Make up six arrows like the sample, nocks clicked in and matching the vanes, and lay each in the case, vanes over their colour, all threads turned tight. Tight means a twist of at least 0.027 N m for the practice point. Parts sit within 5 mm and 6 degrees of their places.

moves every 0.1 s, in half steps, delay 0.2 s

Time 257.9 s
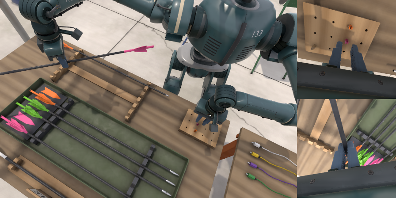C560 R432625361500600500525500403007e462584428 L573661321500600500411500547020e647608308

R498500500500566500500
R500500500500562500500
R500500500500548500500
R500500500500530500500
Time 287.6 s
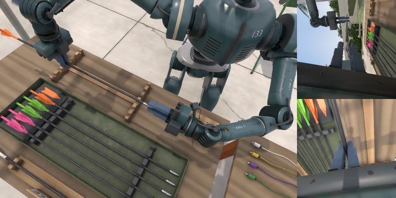C560 R432625361500600500547500588007e466572428 L512622319411500546491598482015e632628315

L500500500603502444500
L500500500601500446500
L500500500603500444500
L500500500603500444500
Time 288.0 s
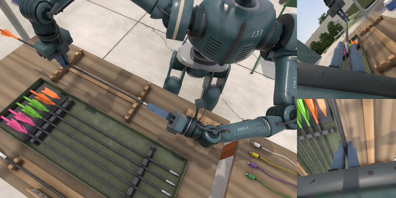C560 R432625361500600500547500588007e466572428 L512622319412500547530577557015e633621312

L500500500601500446500
L502500500603500446500
L500500500603500446500
L500500500601502446500
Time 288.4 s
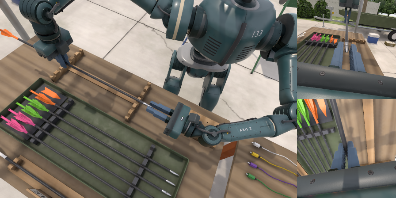C560 R432625361500600500547500588007e466572428 L512622319411500546546498589015e634613310

L500500500601502444500
L500500500603500444500
L500500502603500446500
L500500502603500446500
